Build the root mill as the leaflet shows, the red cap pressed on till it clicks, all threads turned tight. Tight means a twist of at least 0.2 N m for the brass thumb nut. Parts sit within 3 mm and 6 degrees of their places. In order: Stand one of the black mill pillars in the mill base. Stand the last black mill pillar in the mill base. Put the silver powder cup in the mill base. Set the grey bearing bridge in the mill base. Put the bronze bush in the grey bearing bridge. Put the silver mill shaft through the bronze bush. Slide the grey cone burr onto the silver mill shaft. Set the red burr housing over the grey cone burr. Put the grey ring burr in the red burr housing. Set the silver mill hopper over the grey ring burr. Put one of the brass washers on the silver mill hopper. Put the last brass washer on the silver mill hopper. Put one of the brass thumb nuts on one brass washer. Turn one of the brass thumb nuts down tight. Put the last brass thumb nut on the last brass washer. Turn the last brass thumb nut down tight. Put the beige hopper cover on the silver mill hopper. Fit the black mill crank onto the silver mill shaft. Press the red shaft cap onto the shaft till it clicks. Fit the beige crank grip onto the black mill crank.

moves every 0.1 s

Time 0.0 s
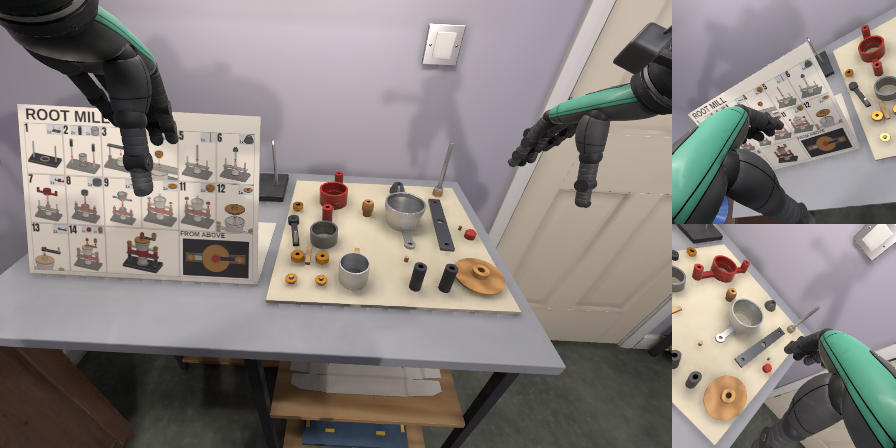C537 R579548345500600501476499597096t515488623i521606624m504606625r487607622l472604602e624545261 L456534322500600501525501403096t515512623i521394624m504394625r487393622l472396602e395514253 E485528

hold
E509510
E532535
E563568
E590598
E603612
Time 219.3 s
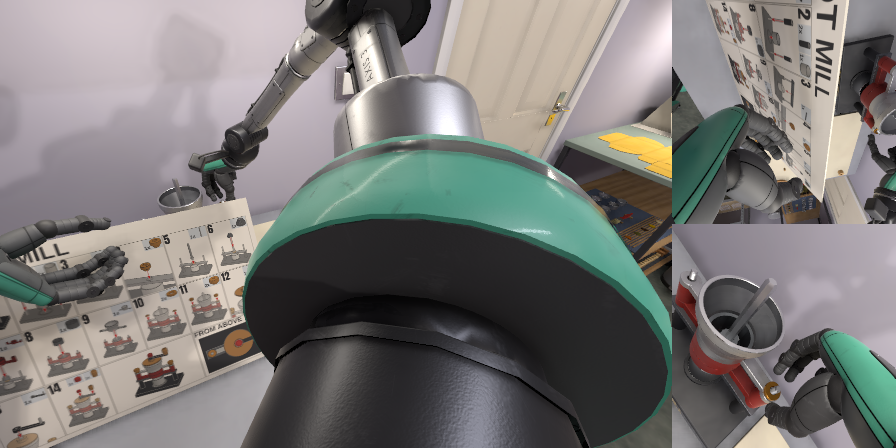C538 R437604402496600505420494560032t515523624i524570626m506570625r490541565l479539560e509504346 L425571326553517583505402517030t515476624i521431626m504431625r488430622l472428609e419549208 E427538

R505483496500499500500
R513476490500496500500
R524475483500493499500
R535481476499489499500e553493492
R542492471499485499500e562504493
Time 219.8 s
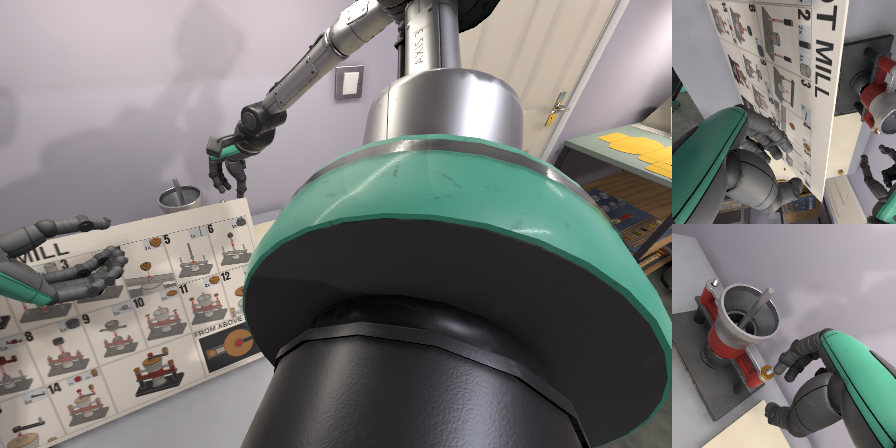C538 R448594394496600505413494550032t515523624i524570626m506570625r490540566l479539560e524498342 L425571326553517583505402517030t515476624i521431626m504431625r488430622l472428609e420549208 E427538

R545505468499483499500e564515493
R544515468498483499500e559523493
R542522467498483499500e552526491
R539525465498483499500
R538525464499483499500
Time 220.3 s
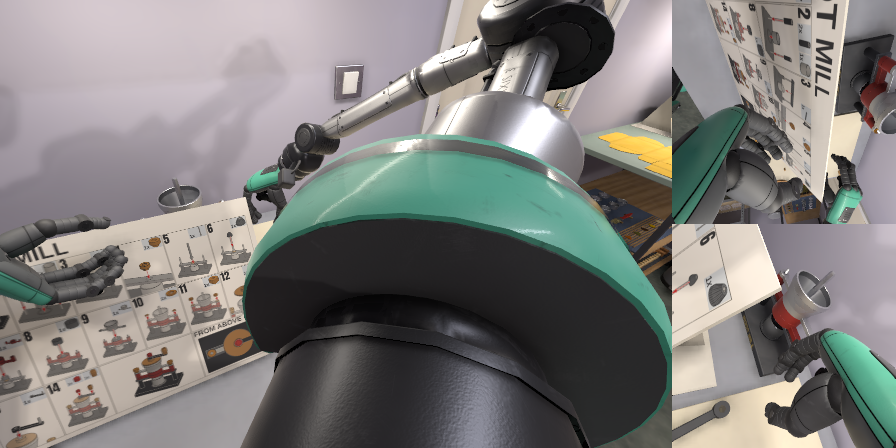C538 R469603377496600503403495522032t515523624i524570626m506570625r490540566l479539560e553507337 L425570325553517583505402517030t515476624i521431626m504431625r488430622l472428609e419549208 E427538

R536524462499483499500
R534523459499483499500
R532522457498483499500
R530521456498483499500e521509483
R528521455499483499500e517506484
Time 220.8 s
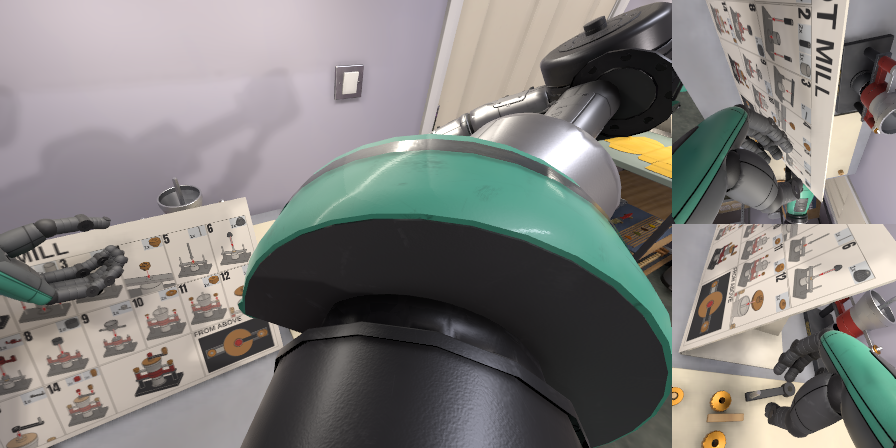C538 R486614356496600500400497492032t515523624i524570626m506570625r490540566l479539560e568516328 L425570325553517583505402517030t515476624i521431626m504431625r488430622l472428609e419549208 E427538

R525522454499483498500
R520525456499485499500
R515528461499488499500
R509527471500492499500
R504522485
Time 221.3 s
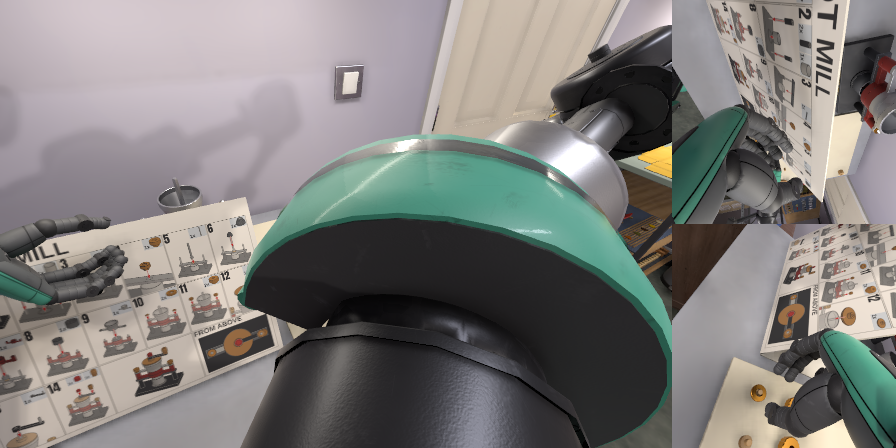C538 R494627337498600500404498471032t515523624i524570626m506570625r490540566l479539560e572520325 L425570326553517583505402517030t515476624i521431626m504431625r488430622l472428609e419549208 E427538

R501515495
hold
R501501500
hold
hold
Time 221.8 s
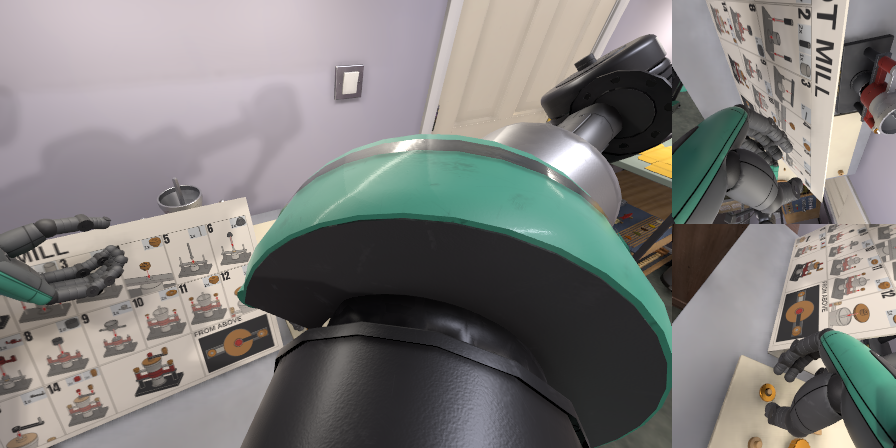C538 R494630337498600500404498471032t515523624i524570626m506570625r490540566l479539560e572522327 L425570326553517583505402517030t515476624i521431626m504431625r488430622l472428609e419549208 E427538

R500501500
R500502500
R500503499
R500504499
R500505499
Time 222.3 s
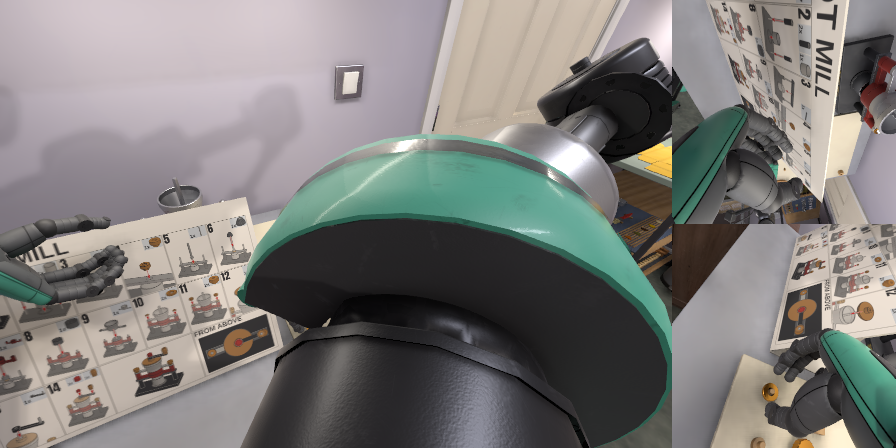C538 R494632336498600500404498471032t515523624i524570626m506570625r490540566l479539560e571522327 L425570326553517583505402517030t515476624i521431626m504431625r488430622l472428609e419549208 E427538

R500506500
R500506500
R500506500
R500505500
R500505500
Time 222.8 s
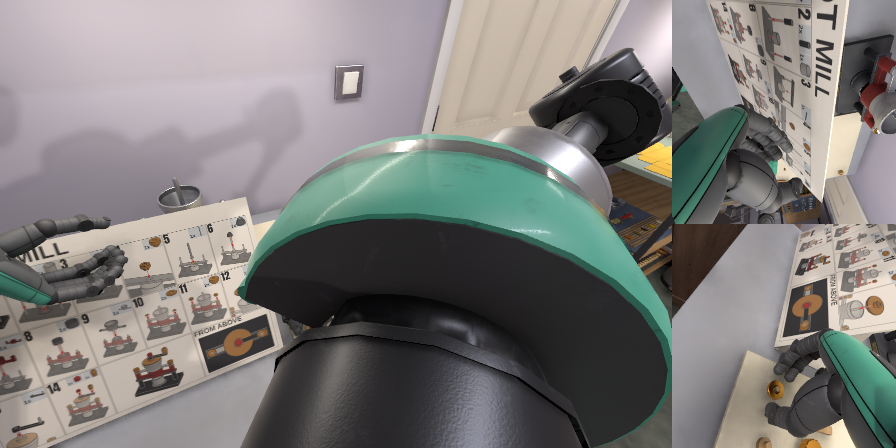C538 R494635336498600500404498471032t515523624i524570626m506570625r490540566l479539560e571525329 L425570325553517583505402517030t515476624i521431626m504431625r488430622l472428609e419549208 E427538

R500505500
R500505499
R500500500
hold
R500500500
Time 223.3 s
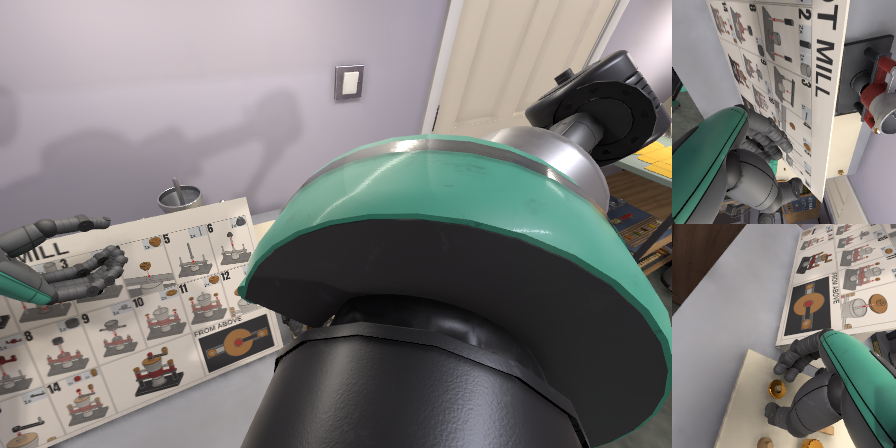C538 R494636337499600500404499471032t515523624i524570626m506570625r490540566l479539560e570525329 L425570326553517583505402517030t515476624i521431626m504431625r488430622l472428609e419549208 E427538

hold
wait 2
Rt500502500i500497500m500498500
Rt500505500i500494500m500495500
R500499500i500494500m500495500
Rt500505500i500494500m500495500
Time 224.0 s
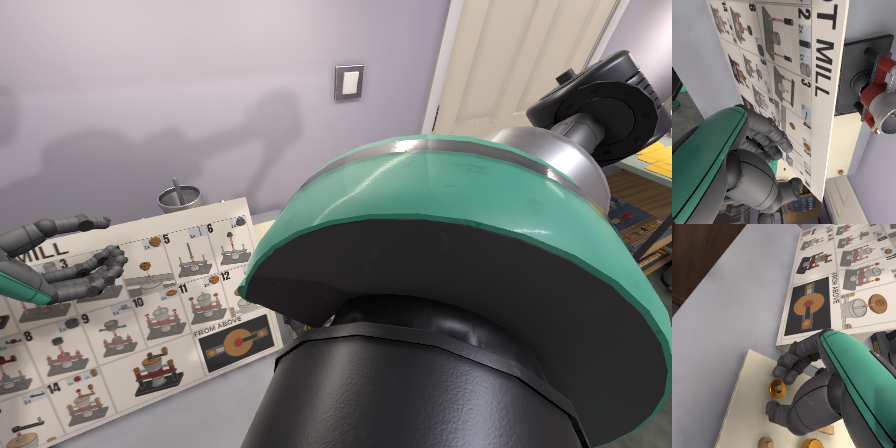C538 R494635336498600500404498471024t515527624i524565626m506566625r490540566l479539560e571525329 L425570326553517583505402517030t515476624i521431626m504431625r488430622l472428609e419549208 E427538

Rt500505500i500494500m500495500
Rt500504500i500494500m500495500
Rt500500499i500498500m500495500
Rt500499500m500495500
Rt501504499i499496499m500499499
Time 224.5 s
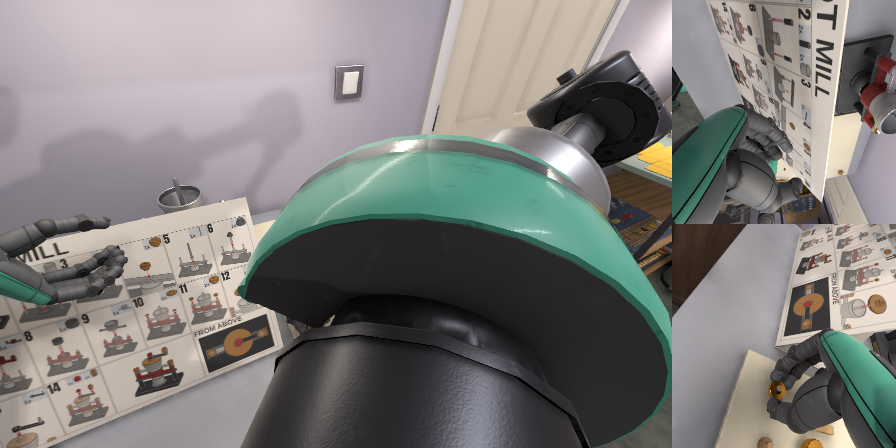C538 R494635336498600500404498471017t514528624i524560626m506559626r490540566l479539560e571525329 L425570326553517583505402517030t515476624i521431626m504431625r488430622l472428609e419549208 E427538

Rt501509498i499494498m500499498r500500499l500500499
Rt501510498r500500497l501500497
Rt501508498
Rm500498500r500500497l501500497
Rr500500497
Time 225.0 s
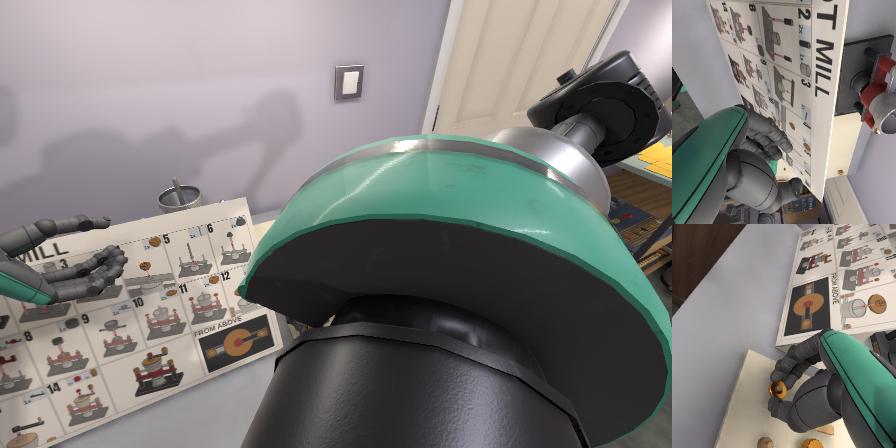C538 R494635336498600500404498471014t514531624i524559626m506560625r490540563l479539557e571525329 L425570326553517583505402517030t515476624i521431626m504431625r488430622l472428609e419549208 E427538

Rl500500498
Rm500497499r500501498l500501498
Rt501508499r500501498
Rl500501498
Rt502508498r500501498
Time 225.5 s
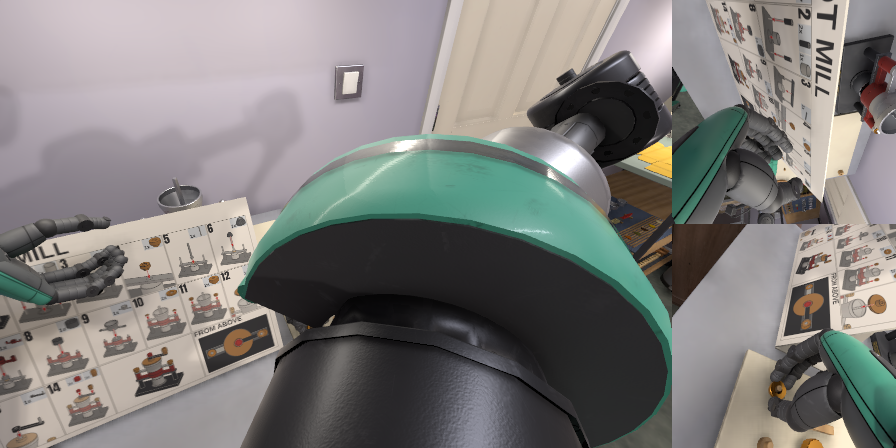C538 R494635336498600500404498471014t514530625i524559626m506559625r490541559l479540554e571525329 L425570326553517583505402517030t515476624i521431626m504431625r488430622l472428609e419549208 E427538

Rl500501499
R500499500r500501499l500501499
R500497500t502508498
R500495499i498494498r499501499
R500492499t501509498
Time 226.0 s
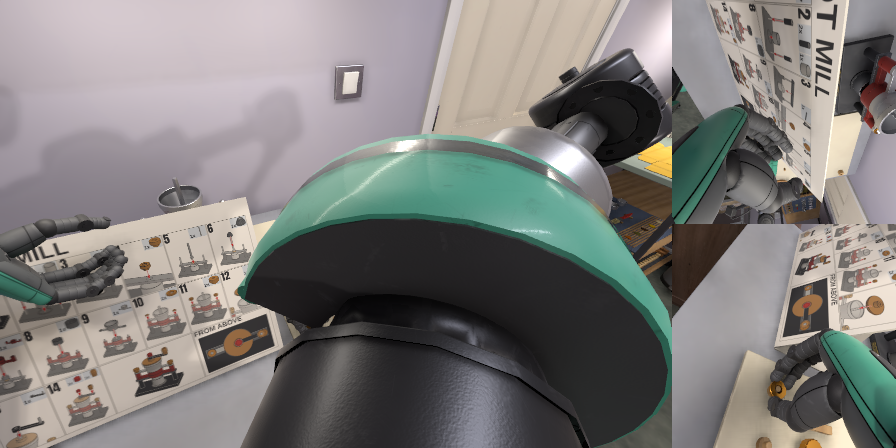C538 R494634336498600500404498471014t515531624i524560626m506559625r490542557l478541552e571525328 L425570325553517583505402517030t515476624i521431626m504431625r488430622l472428609e419549208 E427538

R500488500l500500499
R500488500m500497498r500501499
R500491500
R500496500
hold
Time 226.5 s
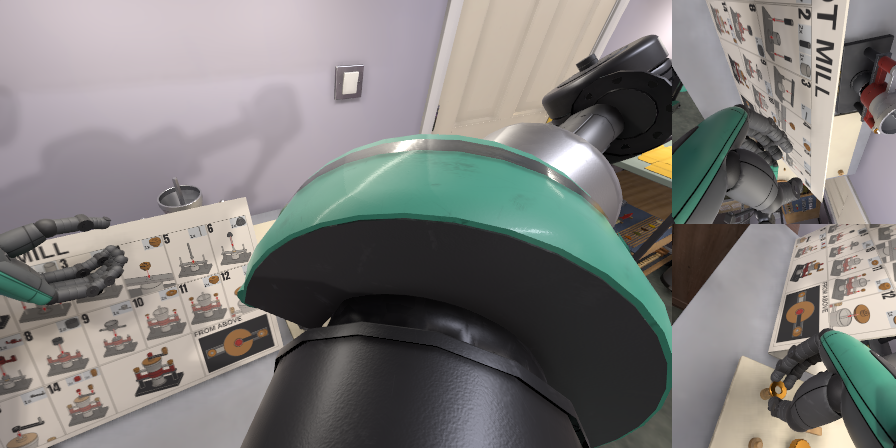C538 R494630336498600500404498471014t514531624i524560626m506559625r490543556l478541551e572522326 L425570326553517583505402517030t515476624i521431626m504431625r488430622l472428609e419549208 E427538

R500499500
hold
hold
R500495501
R500489503
R499480512500501500500
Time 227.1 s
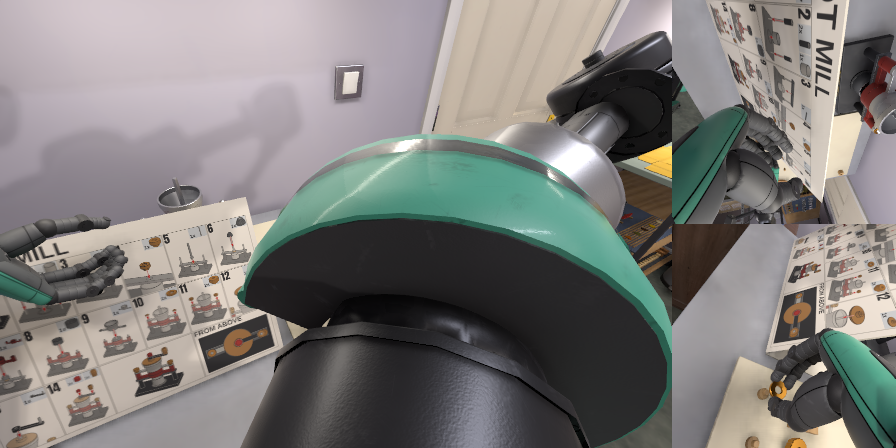C538 R494628337498600500404498471014t514531624i524560626m506559625r490543556l478541551e572520325 L425570325553517583505402517030t515476624i521431626m504431625r488430622l472428609e419549208 E427538

R497473522500502501500
R493471534500504501500
R490472542500506500500
R484475545500506500500
R479477544500506500500
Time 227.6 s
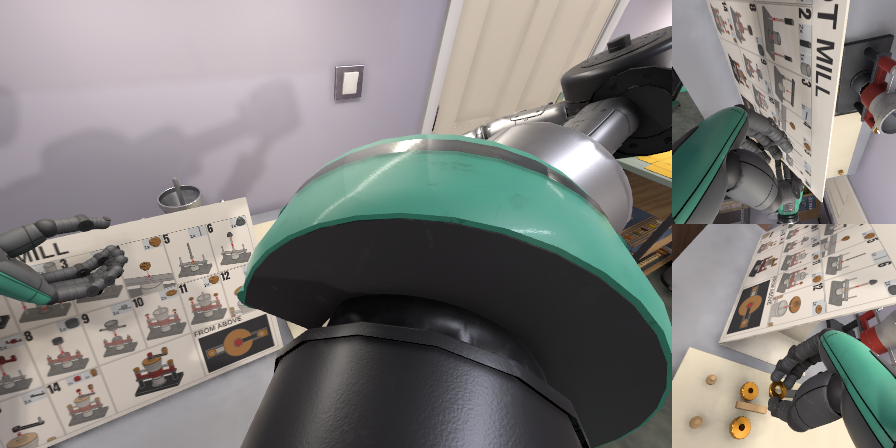C538 R490614354498600500402498479014t514531624i524560626m506559625r490543556l478541551e572519325 L425570326553517583505402517030t515476624i521431626m504431625r488430622l472428609e419549208 E427538

R471480541500506501500
R465482537500507500500e477500524
R460483532501507500500e473500525
R456484527501506500500e472502524
R452484522501506501500e471503523
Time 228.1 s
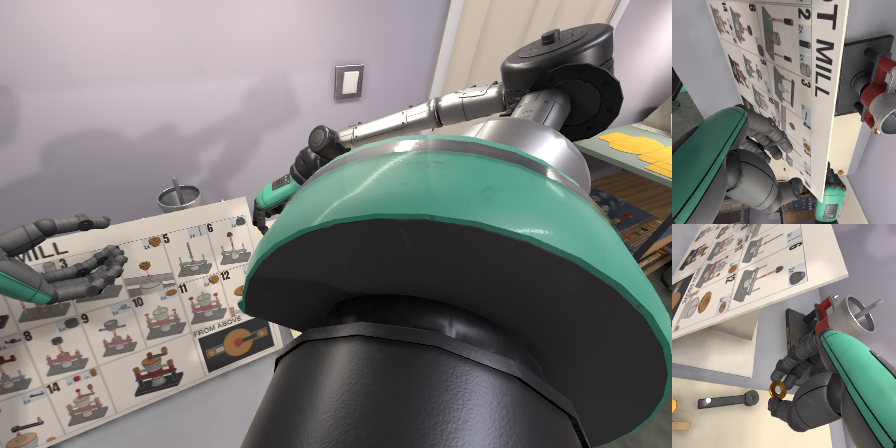C538 R472604372498600500401498490014t514531624i524560626m506559625r490543556l478541551e560520337 L425570325553517583505402517030t515476624i521431626m504431625r488430622l472428609e419548208 E427538

R450484517501506501500e472506521
R450483512501506501500
R450482508501506500500
R450480503501507500500
R450478498502507501500
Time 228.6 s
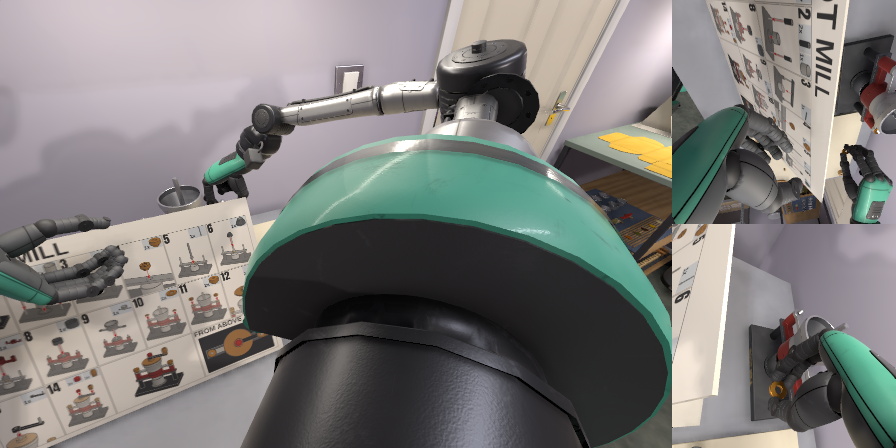C538 R446596378497600500400497501014t514531624i524560626m506559625r490543556l478541551e545525347 L425570326553517583505402517030t515476624i521431626m504431625r488430622l472428609e419549208 E427538

R450477496502506501500
R450478494501506501500
R448483495501506501500
R447490497501507501500
R448501503501507500500
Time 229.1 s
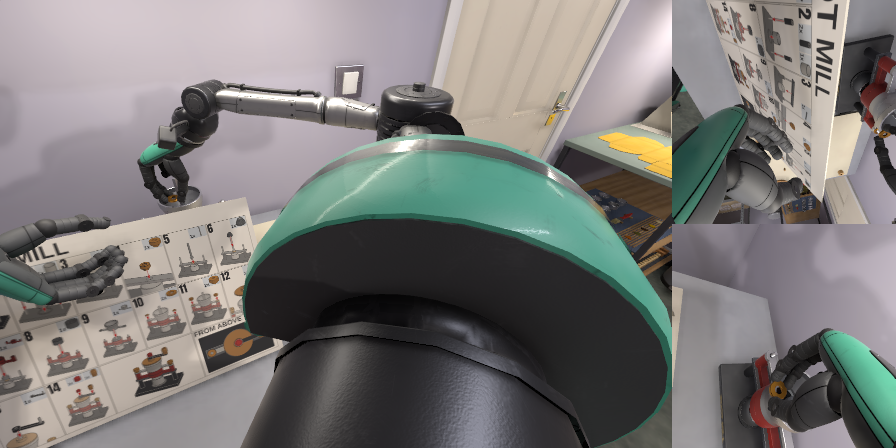C538 R420586377496600502401496512014t514531624i524560626m506559625r490543556l478541551e527540353 L425570326553517583505402517030t515476624i521431626m504431625r488430622l472428609e419549208 E427538

R450513507501506500500
R457523510501504500500
R467529510501503501500
R481527508e480510496
R492521504
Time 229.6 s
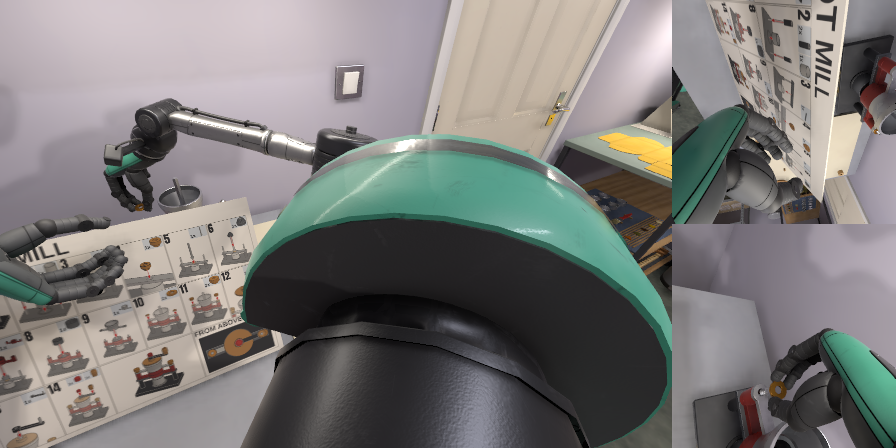C538 R401597381497600501402496520014t514531624i524560626m506559625r490543556l478541551e507553352 L425571325553517583505402517030t515476624i521431626m504431625r488430622l472428609e420549208 E427538

R498510502
R500504500501500500500t502510498i499494499m500498500r500500499
R501501500
R501500499501500500500
hold
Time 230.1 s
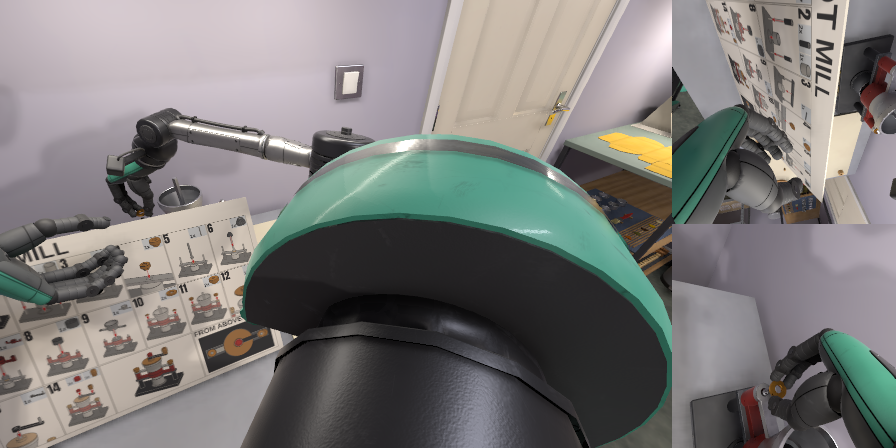C538 R400600381496600503402496520014t514532625i524560627m506560626r490543556l478541551e506554351 L425570326553517583505402517030t515476624i521431626m504431625r488430622l472428609e419548208 E427538

hold
R500500500
R499501500
R499502499
R499503498
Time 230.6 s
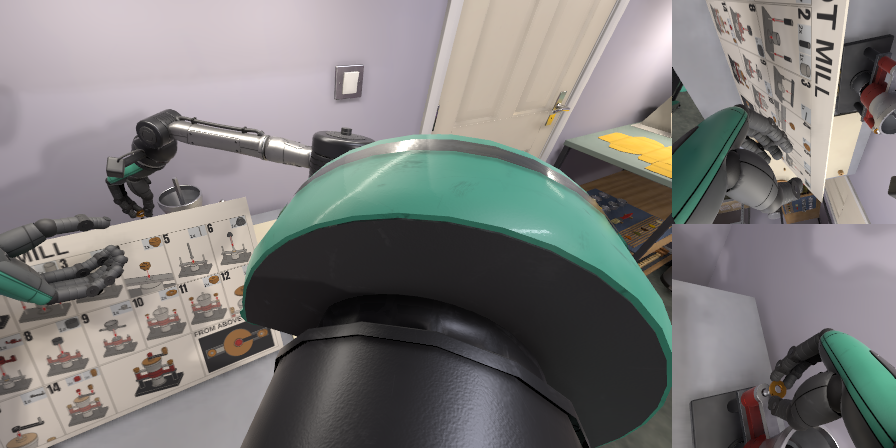C538 R400600381496600503402496520014t514532625i524560627m506560626r490543556l478541551e506554351 L425570326553517583505402517030t515476624i521431626m504431625r488430622l472428609e419549208 E427538

R499505498
R499505499
R500505500
R500505500
R500506500
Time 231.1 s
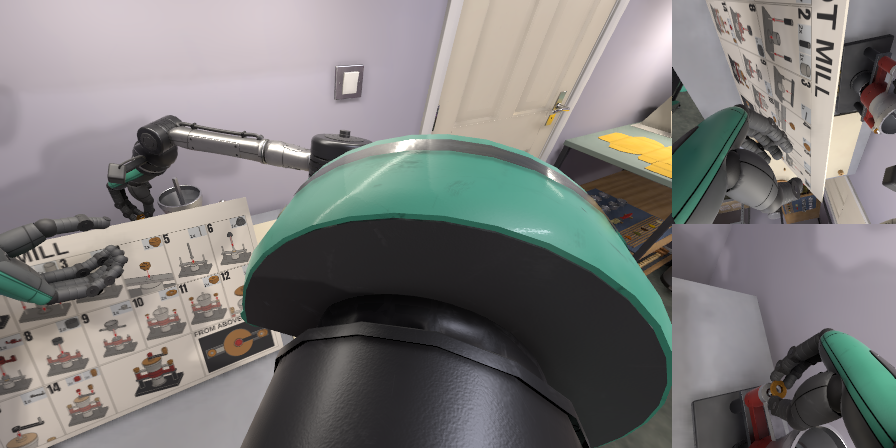C538 R399603381496600503402495520014t514532625i524560626m506560626r490543556l478541551e506555351 L425570326553517583505402517030t515476624i521431626m504431625r488430622l472428609e419549208 E427538

R500507500
R500505500i499494498m500495498
R500502500
Rt500505498
Ri500497499m500499500
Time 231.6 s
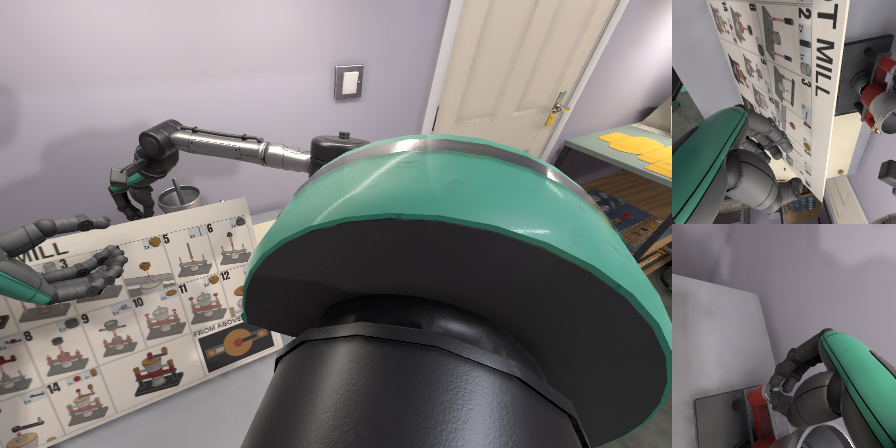C538 R399604381496600503402496520002t515537623i523554625m506555624r490543556l478541551e506555351 L425570326553517583505402517030t515476624i521431626m504431625r488430622l472428609e419549208 E427538

Rm500499500
Rt501504499
Rt500502500i499500500
Rt500499500i500501500m500501500
Ri500502500m500502500
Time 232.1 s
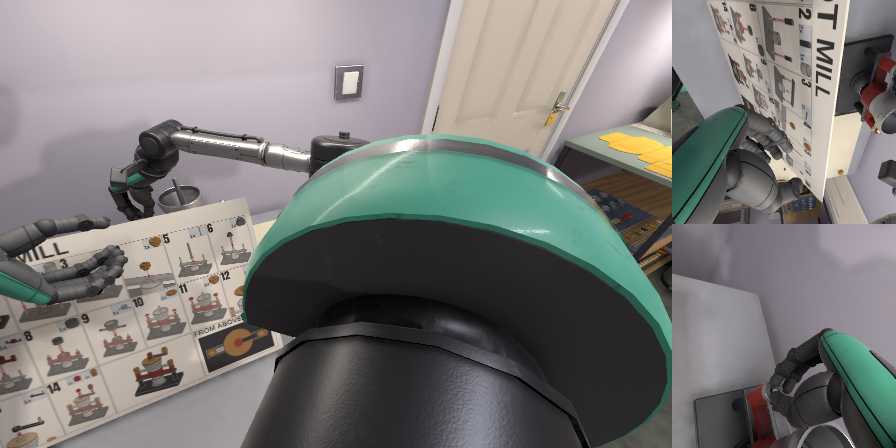C538 R399604381496600503402496520003t515536623i523554625m506555624r490543556l478541551e506555351 L425570326553517583505402517030t515476624i521431626m504431625r488430622l472428609e419549208 E427538

Rt500498500i500502500m500503500
Rt500497500i500503500m500503500
Rt500495500i500505500m500506500r500500501
R500501500t500489501i500511501m500510501r500499502l500499501
Rt500487502i500510501r500498506l501498505
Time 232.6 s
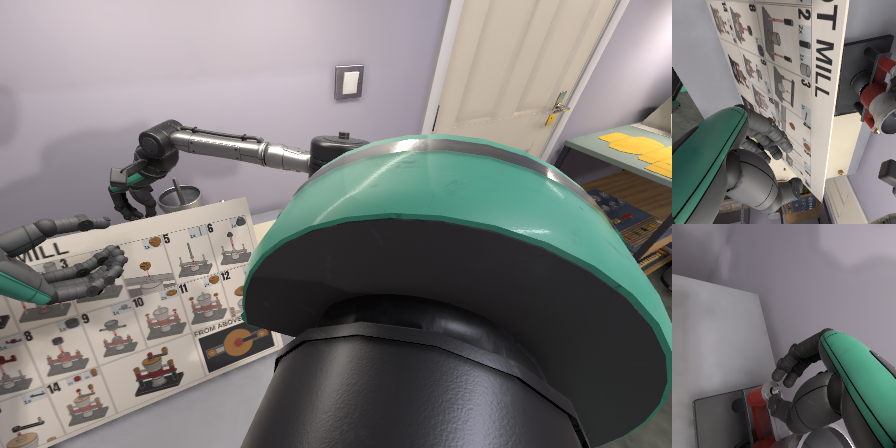C538 R399605381496600503402496520019t515530623i523563625m506564624r490542557l478541552e506555351 L425570326553517583505402517030t515476624i521431626m504431625r488430622l472428609e419549208 E427538

Rt500487501m500506501r500499504l501499504
Rt500489501i500503500r500497504
Rt500497501r500498503l500500502
Rt500504500r500499503
Rt500506500l500500502
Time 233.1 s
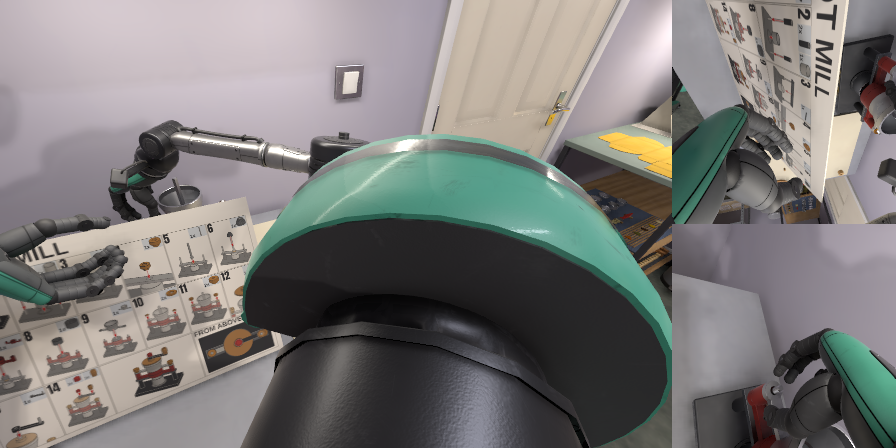C538 R399605381496600503402496520031t515522625i523568625m506568625r490539564l478540557e506555351 L425570325553517583505402517030t515476624i521431626m504431625r488430622l472428609e419549208 E427538

Rt500505500r500500502l500500502
Rr500500502
R500499500r500501501
R500495500r500501501l501500501
R500489500
R499486500500502500500
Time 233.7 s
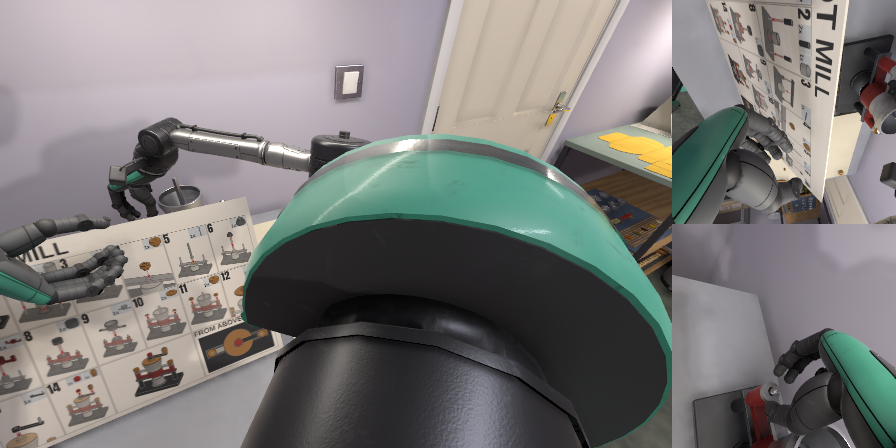C538 R399603381496600503402496520028t515525625i523568625m506568625r490540566l479540559e506555351 L425570325553517583505402517030t515476624i521431626m504431625r488430622l472428609e419549208 E427538

R499488501500504500500l500499501
R498491501500506500500
R498495501499508500500
R498497501499509499500
R497497502500510499500
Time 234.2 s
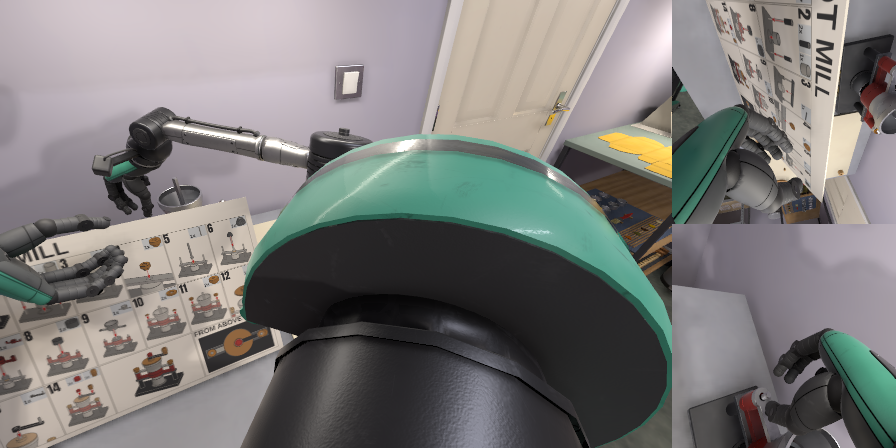C538 R398599382497600503405496531028t515525625i523568625m506568625r490540566l479539560e505554351 L425570326553517583505402517030t515476624i521431626m504431625r488430622l472428609e419549208 E427538

R496496502500511500500
R496497502500512500500
R496497503500513499500
R495497503500514499500
R494497504500516500500
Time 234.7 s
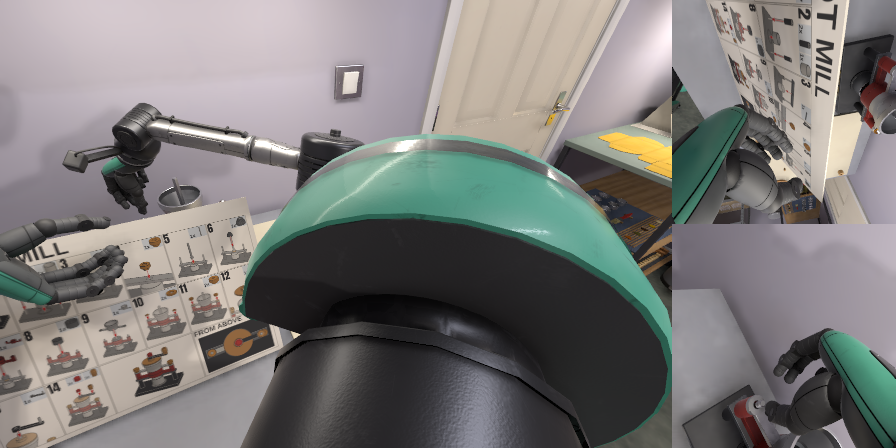C538 R396597383498600503414497551028t515525625i523568625m506568625r490540566l479539560e501554350 L425570326553517583505402517030t515476624i521431626m504431625r488430622l472428609e419549208 E427538

R493498504500517500500
R493498504499518499500
R492497504499518499500
R493498504500518500500
R493498504500519500500
